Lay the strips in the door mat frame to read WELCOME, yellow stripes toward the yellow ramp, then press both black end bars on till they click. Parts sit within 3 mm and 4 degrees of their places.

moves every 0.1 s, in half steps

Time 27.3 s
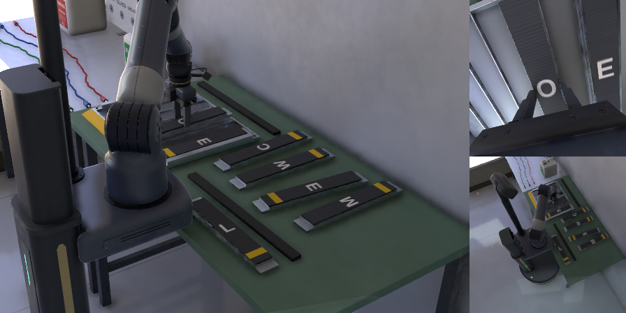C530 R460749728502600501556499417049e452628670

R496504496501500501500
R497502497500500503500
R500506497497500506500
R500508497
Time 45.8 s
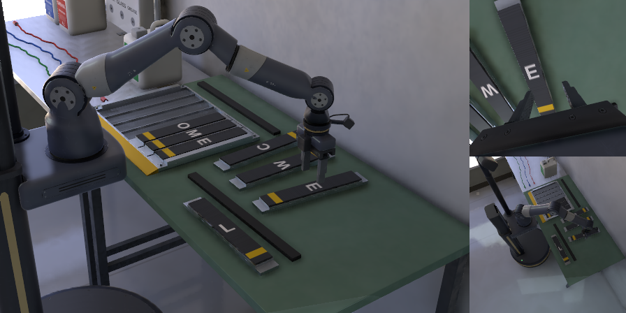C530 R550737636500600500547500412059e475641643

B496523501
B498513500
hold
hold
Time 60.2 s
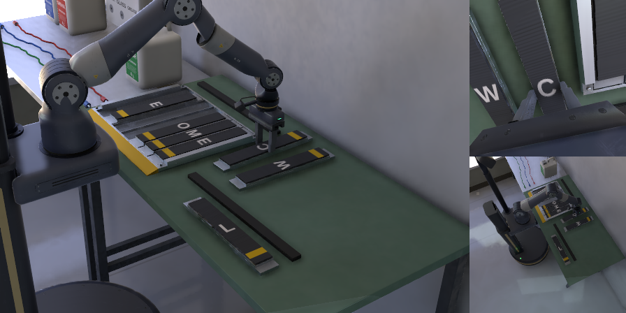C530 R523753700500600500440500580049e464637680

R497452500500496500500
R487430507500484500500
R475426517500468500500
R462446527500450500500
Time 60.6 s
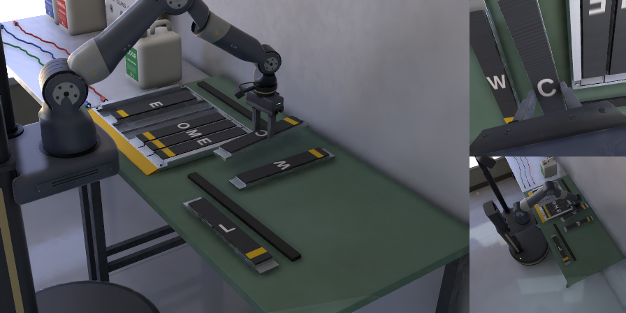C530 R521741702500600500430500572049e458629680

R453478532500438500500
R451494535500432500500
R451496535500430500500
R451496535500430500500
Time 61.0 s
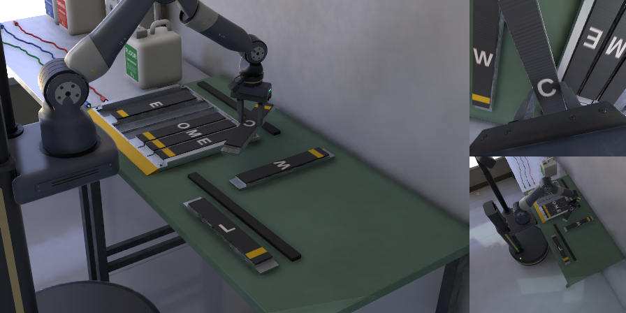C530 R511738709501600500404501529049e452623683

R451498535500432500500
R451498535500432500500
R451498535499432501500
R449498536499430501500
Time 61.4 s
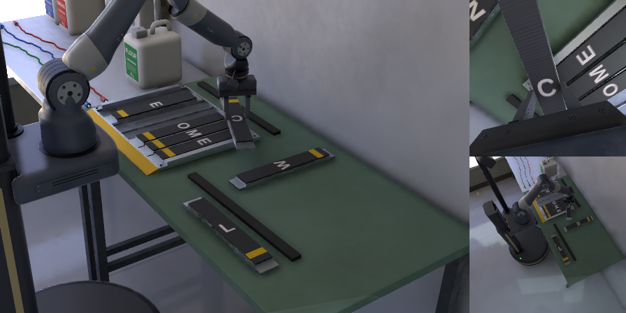C530 R500738717500600500402500478049e447620687

R449498536501430501500
R451496535501430501500
R451496535500432500500
R449498536500432500500
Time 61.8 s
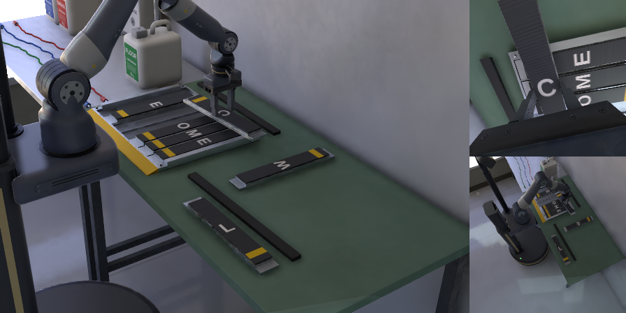C530 R491738725500600500423500436049e441618692

R451498535500432500500
R451498535501432501500
R451498535501430501500
R452498534500432500500
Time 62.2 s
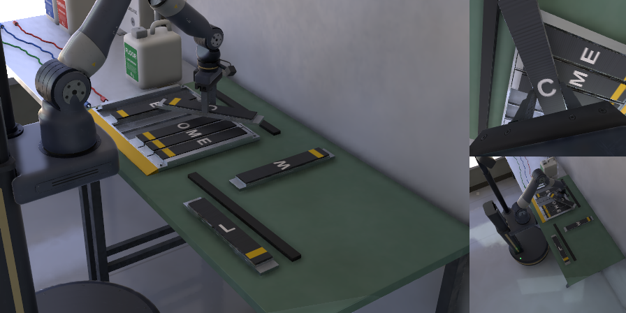C530 R479738734500600500472500404049e436617696

R451496535500432500500
R451496535500432500500
R452498534500434500500
R455498531500438500500
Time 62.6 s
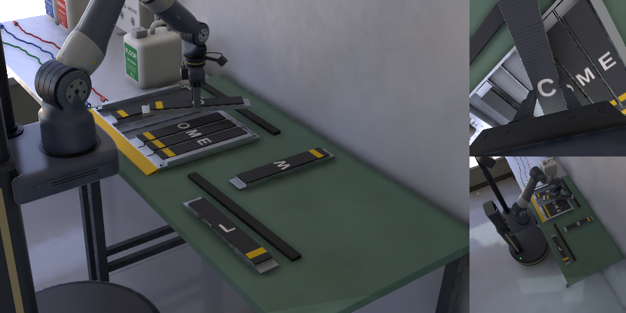C530 R470738741500600500517500401049e431616700

R461498525501446501500
R470498520501456501500
R478498515500468500500
R487498507500484500500
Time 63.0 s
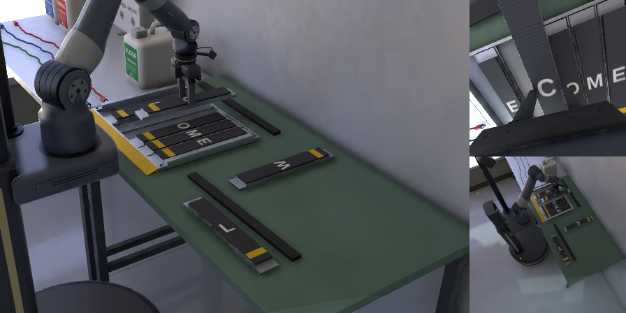C530 R462738746500600500552500415049e427616703

hold
hold
hold
hold
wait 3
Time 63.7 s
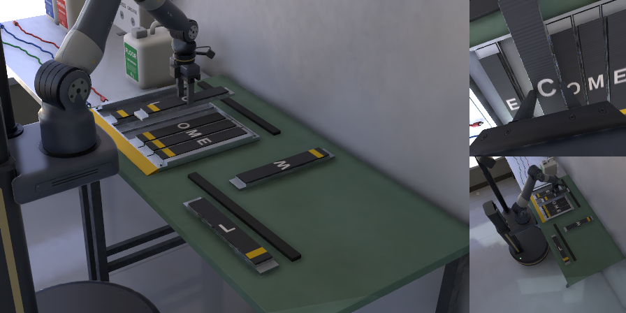C530 R461738747500600500556500417049e427616703

R484508485
R464520473501500499500
R453532467502500496500
R456540470502500496500
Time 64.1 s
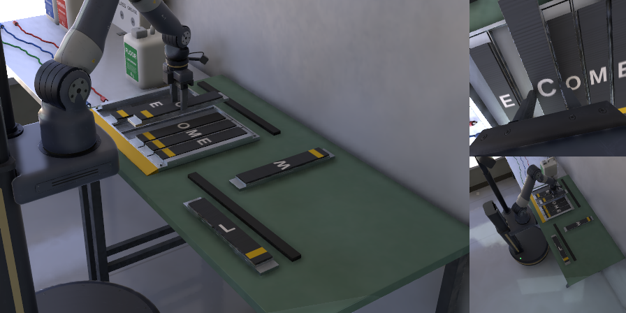C530 R455742743501600501556500417049e425615703

R471540478
R490532490
R496518496
R496506496
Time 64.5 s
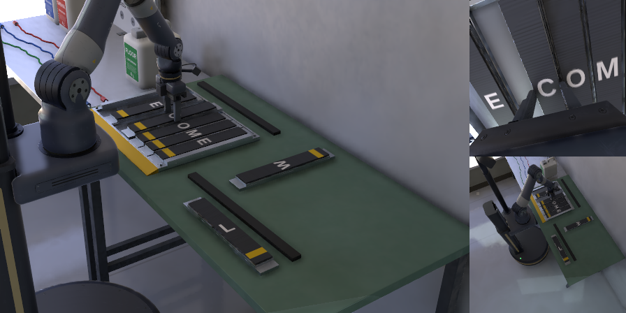C530 R451750740502600501556500417049e426617706

R497502497500500503500
R499502499497500506500
R501502499
R500502497499500501510
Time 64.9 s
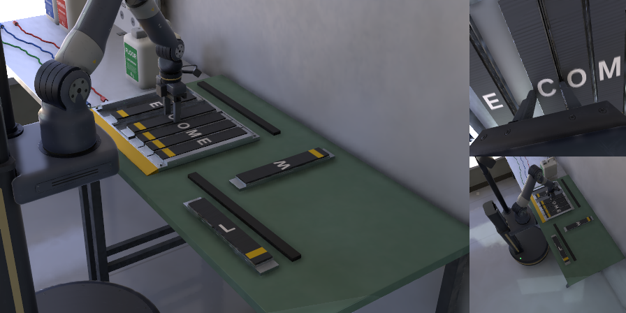C530 R451751740500600500556500417049e427618706

R500500497500500500505
R500498500
hold
hold
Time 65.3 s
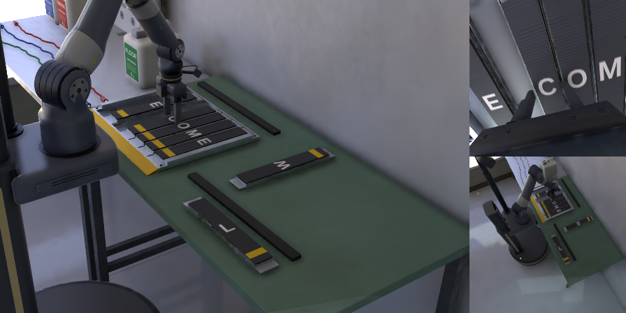C530 R451751740499600499556500417054e427618707

R500500497
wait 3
R500476497
R502452493500498500500
R511446465500490500500
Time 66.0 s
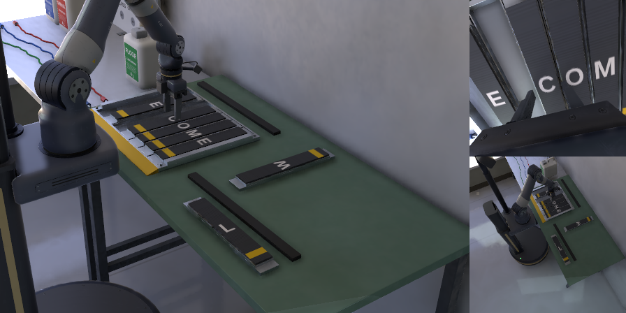C530 R451746740500600500556500417054e425615704

R521456431500480500505
R533474404500472500500
R538490388500468500500
R538498383500464500500
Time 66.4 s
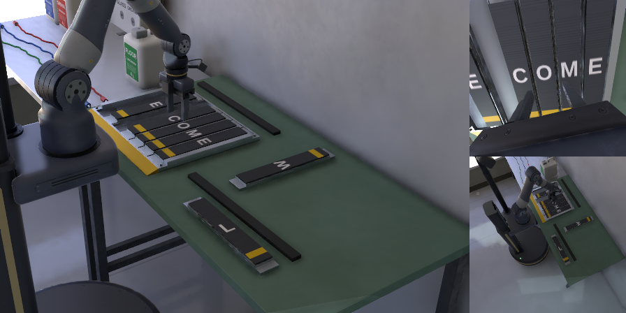C530 R458740721499600500571500430059e427609691

R540500381500464500500
R541500383499464499500
R540500384499464499500
R540500381497464500500
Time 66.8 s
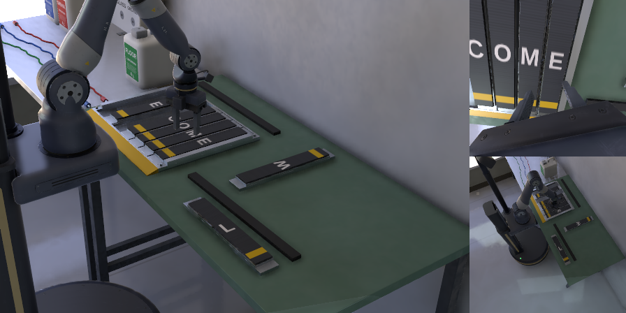C530 R466740696499600501588501452059e432606677

R541500383497466500500
R541500380499464499500
R540500378499464499500
R540500381499464499500
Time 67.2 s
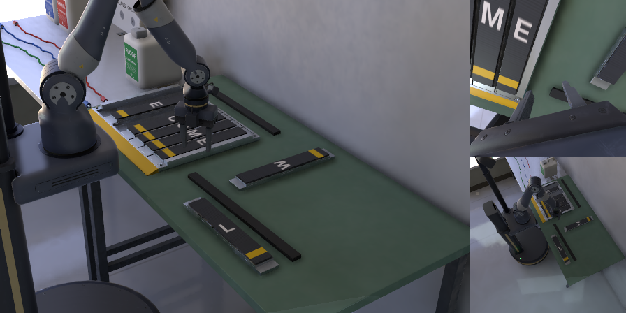C530 R475740670500600500597500476059e437606664

R541500380497464500500
R541500383497464500500
R541500383497464500500
R541500380499464499500
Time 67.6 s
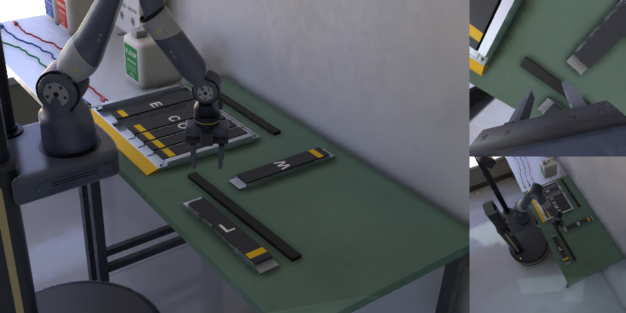C530 R483740645500600500600500503059e441609650

R540500381500466500500
R540500381500466500500
R541500383497464500500
R543500381497464500500
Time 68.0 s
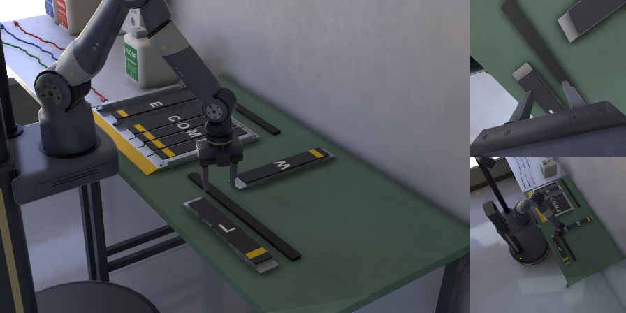C530 R492740620500600501596500529059e444614636

R540500384499464499500
R535500394499468499500
R532498408499472499500
R525498427499478499500
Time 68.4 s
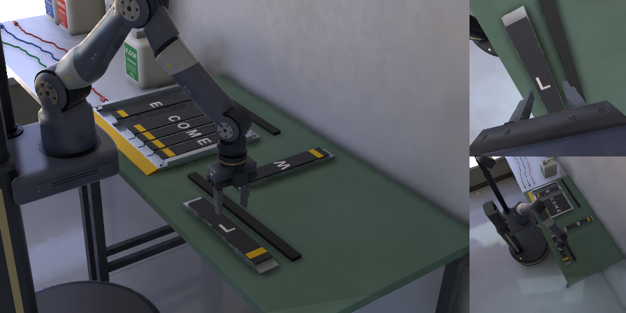C530 R500740597500600501586500552059e448621624

R518498448499484501500
R508500473499492501500
R503500492
hold
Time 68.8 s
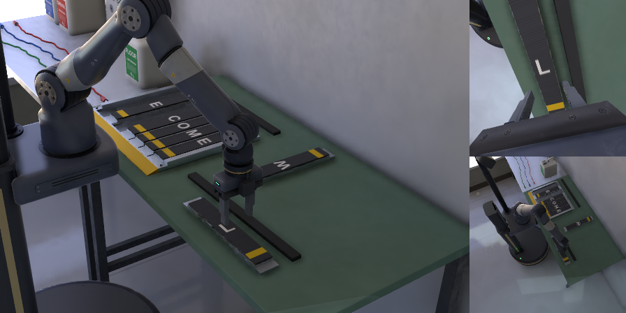C530 R502740589499600500582500558059e449624621

hold
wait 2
R498498504
hold
hold
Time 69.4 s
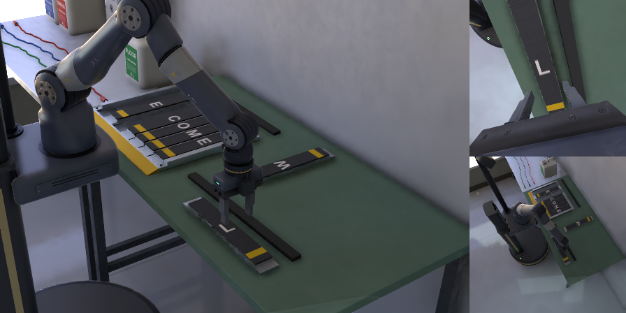C530 R502740590500600500582500558059e449624621

R499500501
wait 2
R490512512
R481526523
R476538530
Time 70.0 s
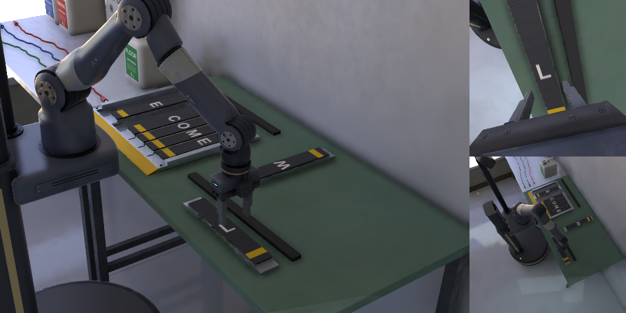C530 R500743592500600500582500558059e449624622

R478546529
R484546518500502500500
R493536507
R499518501
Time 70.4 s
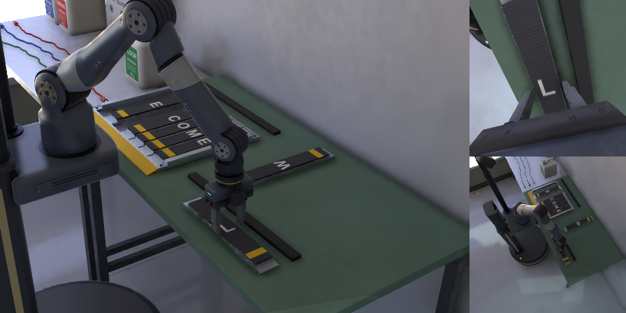C530 R497753596499600500582501557059e452627621

R499504501501500499493
R499500501
R497502500500500500460
R500500500500500500460
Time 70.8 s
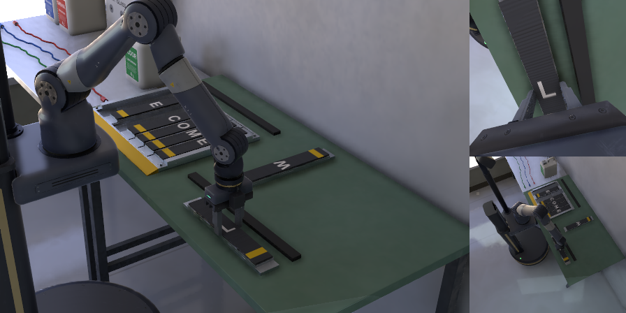C530 R497753596500600500582500557049e452627621

R500500500500500500490
R499500501500500500490
R499500501500500500490
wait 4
R499476501
R498450504
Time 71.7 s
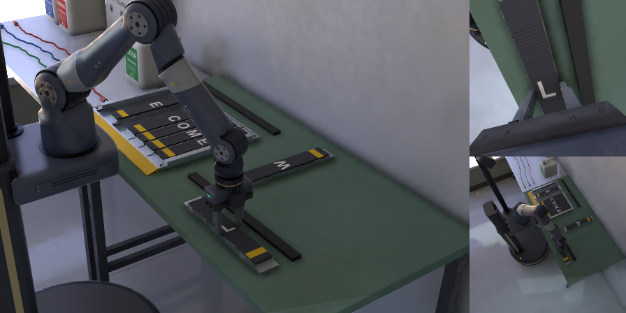C530 R497752596500600501582500557049e452627621

R494428520499504499500
R486424543499512499500
R479446577500522500500
R472480605501528501500
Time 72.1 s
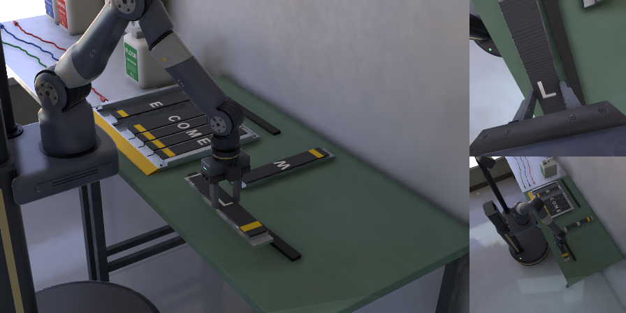C530 R495739603501600500586499551049e444616630

R467496620500532500500
R467498620500532500500
R467498620501532501500
R467498620501534501500
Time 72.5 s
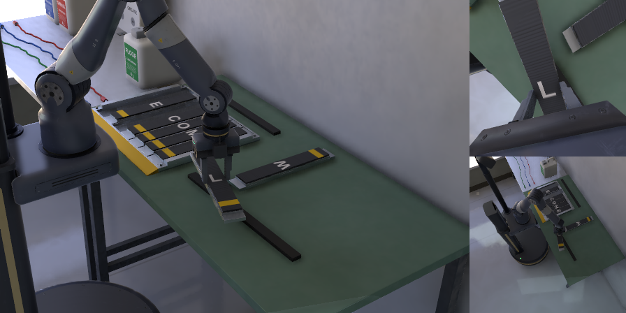C530 R489738628500600499596500529049e441610643

R467498618501534499500
R467498620501532499500
R467498618500532500500
R467498618501532501500
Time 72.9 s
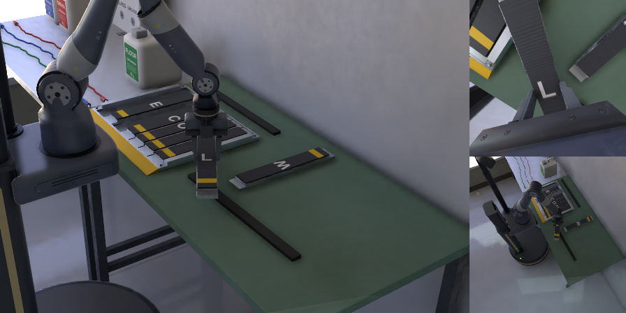C530 R481738657500600499600500501049e437606657

R467498620503532500500
R467500620503532500500
R467500620501532499500
R467498620500532500500
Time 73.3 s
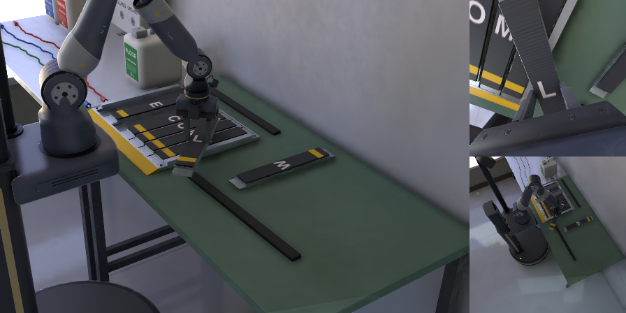C530 R473738684500600499597499476049e434606670

R469498619501532501500
R470498621503534500500
R469498619503532500500
R469498619503532500500
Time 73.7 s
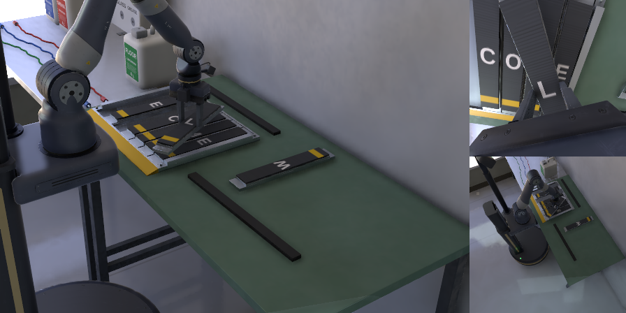C530 R467738709500600499588500453049e430607684

R467500623501534501500
R468498622501532501500
R467498620503532500500
R469498619503532500500
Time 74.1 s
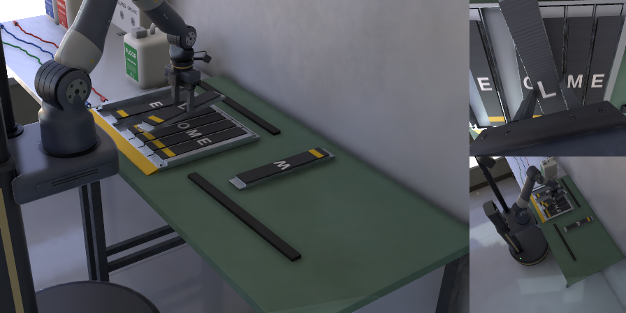C530 R459738735500600499574500432049e426611697

R472498611501530499500
R475498597501526499500
R480498576503522500500
R485498555501516501500
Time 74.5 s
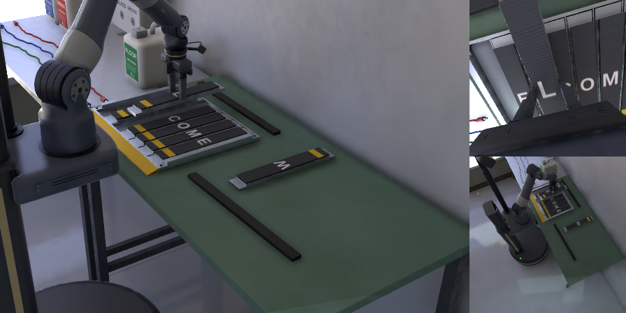C530 R454738756500600500559500419049e423617708

R493498528
hold
R501496499
R500496497
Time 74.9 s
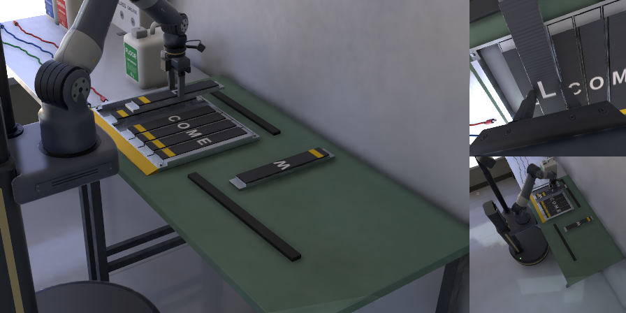C530 R453738760499600500556500417049e423618710

hold
hold
R502496496
R502496493
hold
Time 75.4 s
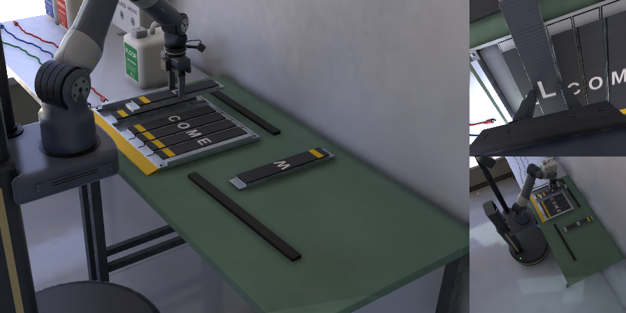C530 R453738760499600500556500417049e423618709

hold
hold
R488504490501500499500
R474514481
R461522473503500497500
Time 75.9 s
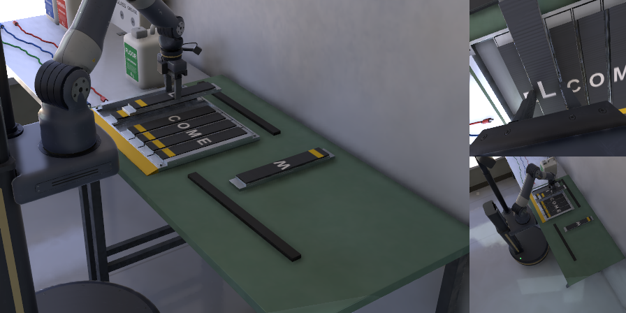C530 R451739758500600500556500417049e422617709

R457526469
R464530473501500499500
R479532484
R492530491
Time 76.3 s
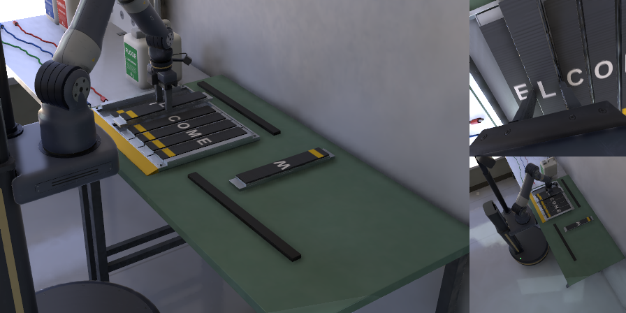C530 R443746753502600502556500417049e420618710

R496522496
R496512496
R496504496
R499502496499500501500
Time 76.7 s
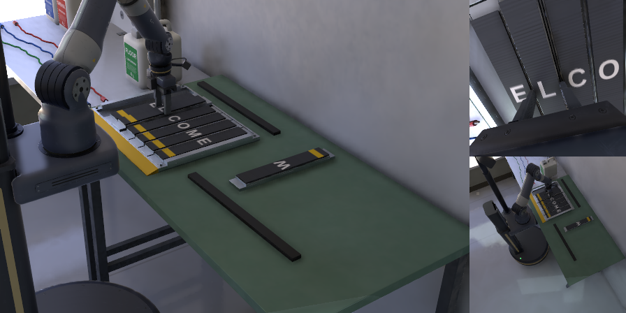C530 R443750752501600501556500417049e421619712

R500504497497500503500
hold
R500500497499500501510
R500498497500500500505
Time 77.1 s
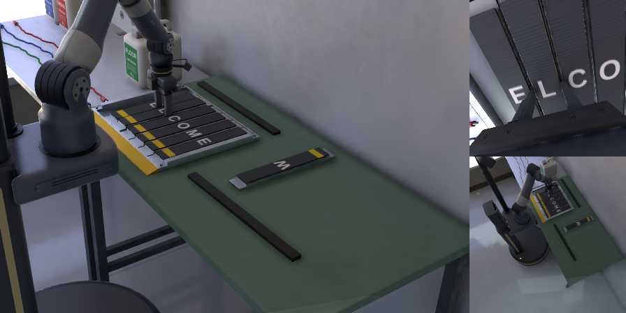C530 R443751752500600500556500417055e421620713

R501500499
hold
hold
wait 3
R499474499
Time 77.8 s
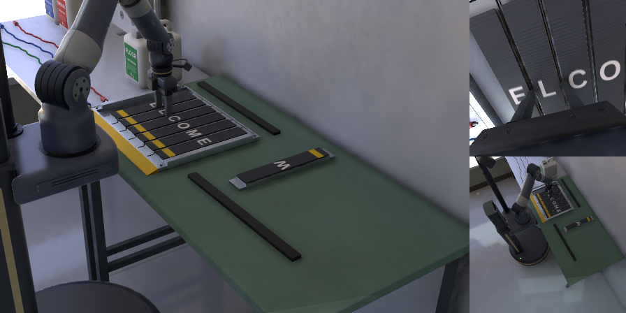C530 R443751753500600500556500417054e421621713

R503452494501504501500
R528448477501526501500
R555458457500550500505
R577474442500568500500
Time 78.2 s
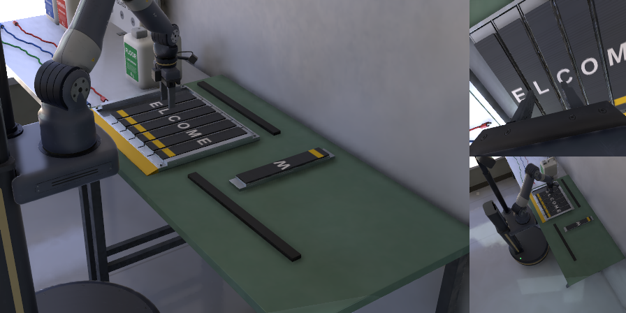C530 R449742748500600500539500408056e422615705

R587490433500580500500
R590498430500582500500
R593500430500582500500
R595500429499584499500
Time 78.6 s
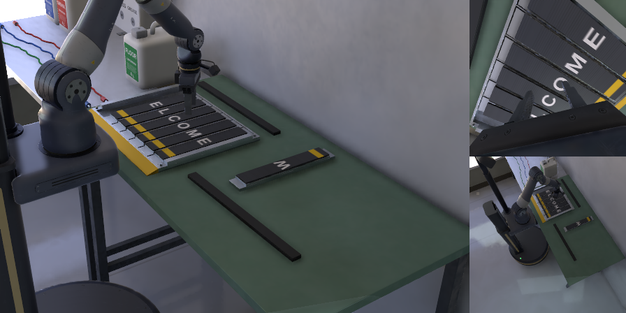C530 R468740734499600501479501402059e432615697

R590500430499582499500
R592498429500584500500
R590498430500582500500
R592500431499584499500
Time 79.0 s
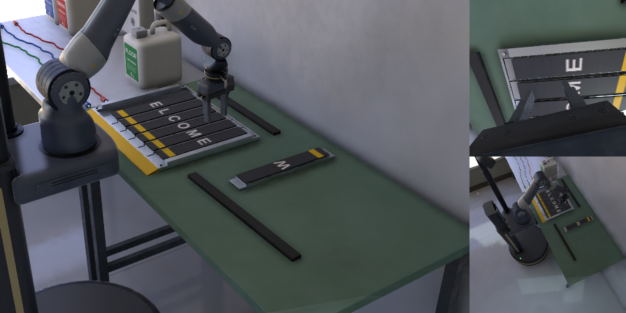C530 R488740718499600501425500433059e442617688

R592500431499584499500
R590498430499584499500
R590498430499582499500
R590498433499582499500
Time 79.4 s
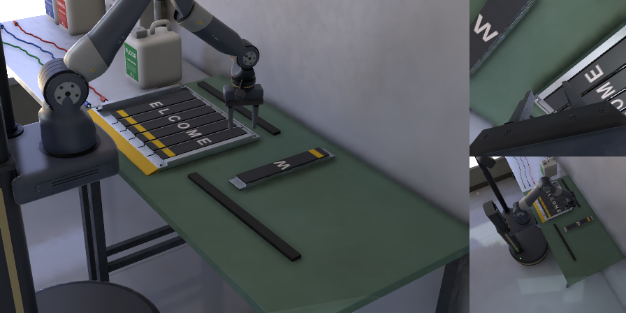C530 R509740703500600500400500491059e452623681

R590500433499582499500
R589500431500582497500
R589498431501582499500
R585498435500578500500
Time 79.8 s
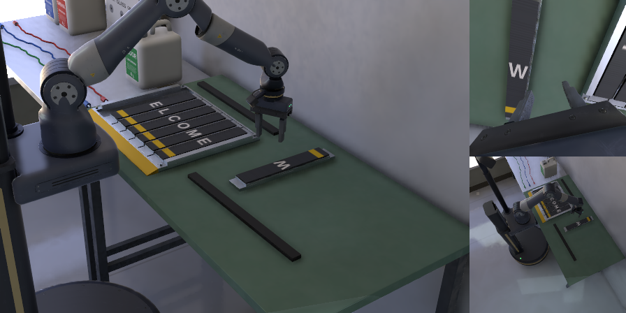C530 R529740689500600500414499552059e462631672

R573498443499568499500
R557498455499554499500
R538498470500536497500
R519500485500518497500
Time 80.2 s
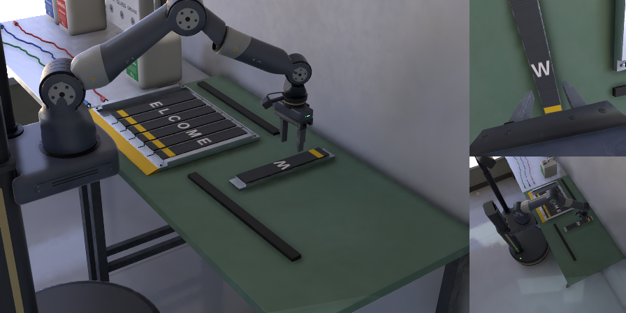C530 R542740679500600500442500582059e469640667

R503498494500506500500
R499498499
hold
R496500498
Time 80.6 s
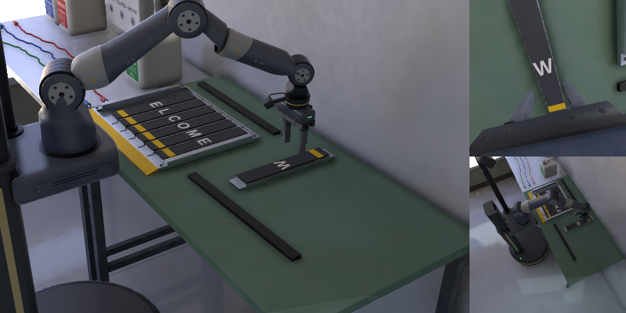C530 R543740678499600500445500583059e469641667

R486510494
R476524486
R472538482
R472546482
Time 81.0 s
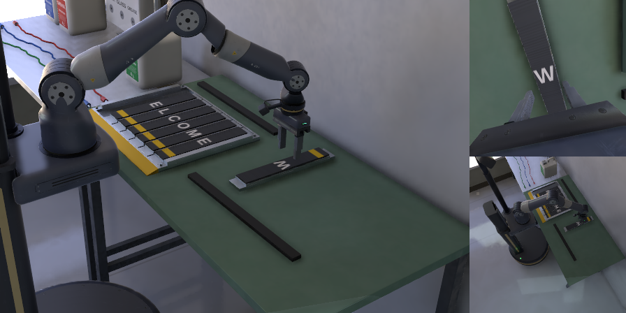C530 R539746676500600500445500583059e469640666

R481544488
R490534495
R496518498
R499504499499502499493
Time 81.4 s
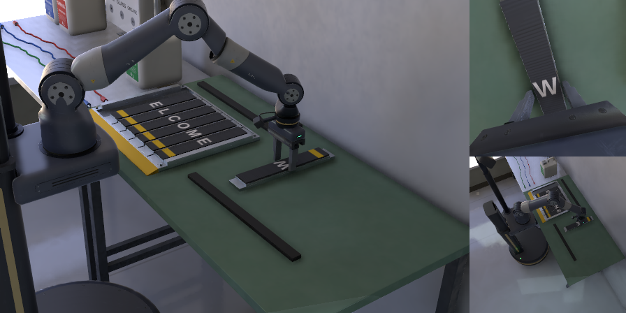C530 R536753674500600500444500583059e470642666

R499500499
R497502500500500500460
R497500500500500500460
R499498499500500500490
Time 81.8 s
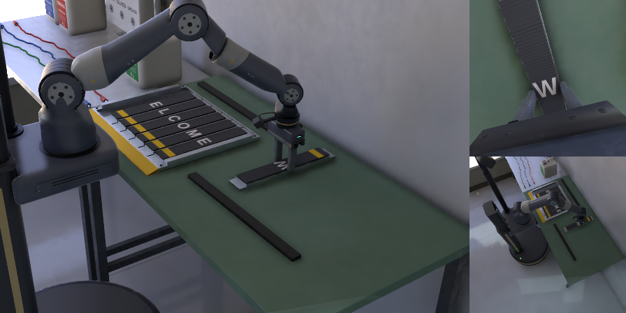C530 R536753674500600500445500584049e470642666

R499498499500500500490
R499498499500500500490
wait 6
R496498501
hold
hold
